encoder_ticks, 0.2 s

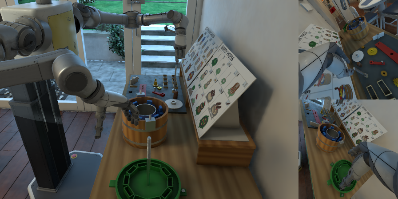R joints -11 89 12 131 97 -56 -11, 461 -408 1057, 0 0 -100, 68 73 0, 104, tips 9 -10 133, 25 112 135, 6 113 135, -11 113 131. L joints 51 65 -38 96 107 -76 -49, 633 313 1028, 0 0 -100, -12 99 0, 12, tips 15 -31 134, 16 -70 136, 7 -47 80, -11 -44 72. Torso joints 774. Base. Camera 637 -931 1463, -11 86 -50, 99 14 2
1927,3057,2187,3538,3155,1416,1920,104,9,-10,133,25,112,135,6,113,135,-11,113,131,2623,2789,1615,3136,3269,1182,1495,12,15,-31,134,16,-70,136,7,-47,80,-11,-44,72,774,0,0,2048

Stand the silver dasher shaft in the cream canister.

1927,3057,2187,3538,3155,1416,1920,104,9,-10,133,25,112,135,7,113,135,-11,113,131,2601,2776,1608,3129,3252,1199,1480,12,15,-30,134,16,-70,136,6,-47,81,-11,-44,72,774,0,0,2048
